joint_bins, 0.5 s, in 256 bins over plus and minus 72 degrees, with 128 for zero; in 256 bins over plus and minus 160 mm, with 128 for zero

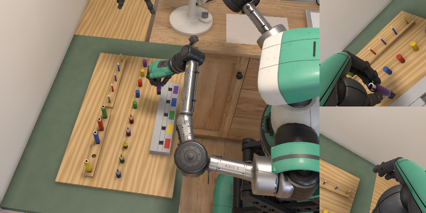R joints 133 46 -80 73 -100 94 -148, 624 -293 340, 0 1 -100, 99 -13 0, 96, tips 15 -12 123, 21 106 124, 4 106 125, -13 107 122, -28 104 102. L joints 100 1 -72 92 45 -97 70, 524 -145 133, 7 -1 -100, -98 16 -7, 8, tips 16 -33 124, 23 -58 125, 7 -54 125, -10 -42 56, -22 -42 51. Torso joints 149. Base. Camera 387 698 1121, 9 -59 -80, -99 -15 0

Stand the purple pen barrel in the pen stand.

128 128 128 128 128 128 128 255 128 128 128 128 128 128 128 128 128 128 128 128 128 128 128 141 116 110 121 140 137 147 0 128 125 127 128 129 128 128 129 127 128 127 127 128 128 128 128 128 128 128
